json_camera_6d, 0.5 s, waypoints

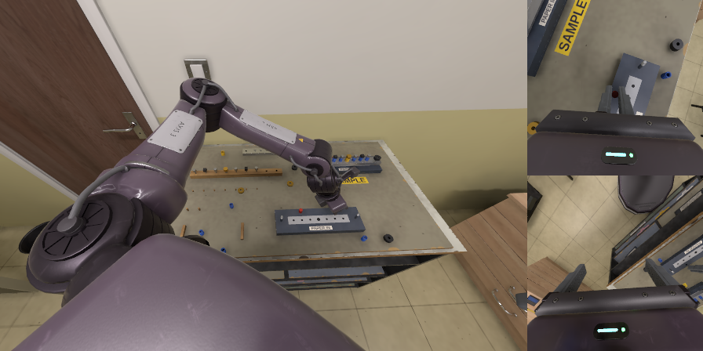R 446 216 241, 0 64 76, -81 -45 38, 110. L 257 104 626, 48 44 76, 30 73 -62, 11. Base. Head 36 50. Camera 624, 0 -64 -76
{"right": {"position": [0.446, 0.216, 0.241], "rotation": [-0.587, 0.619, -0.522, -0.809, -0.449, 0.379], "gripper": 0.110}, "left": {"position": [0.257, 0.104, 0.626], "rotation": [0.827, -0.518, -0.217, 0.296, 0.731, -0.615], "gripper": 0.011}, "base": [0.000, 0.000, 0.000], "head": [0.628, 0.868]}

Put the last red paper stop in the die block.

{"right": {"position": [0.446, 0.216, 0.240], "rotation": [-0.588, 0.619, -0.521, -0.809, -0.448, 0.380], "gripper": 0.110}, "left": {"position": [0.257, 0.113, 0.636], "rotation": [0.827, -0.518, -0.218, 0.296, 0.731, -0.615], "gripper": 0.000}, "base": [0.000, 0.000, 0.000], "head": [0.627, 0.868]}
